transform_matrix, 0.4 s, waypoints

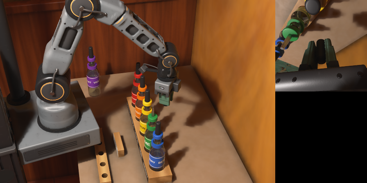R 432 -107 248, 1 0 -100, 73 69 1, 19. Base. Camera -74 -1098 1178, 29 72 -63, 93 -37 0
matrix: -0.685 0.728 0.012 0.432 0.728 0.685 -0.004 -0.107 -0.011 0.006 -1.000 0.248; gripper: 0.019
base: 0.000 0.000 0.000

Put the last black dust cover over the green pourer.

matrix: -0.757 0.653 0.006 0.374 0.653 0.758 -0.008 -0.130 -0.010 -0.002 -1.000 0.297; gripper: 0.016
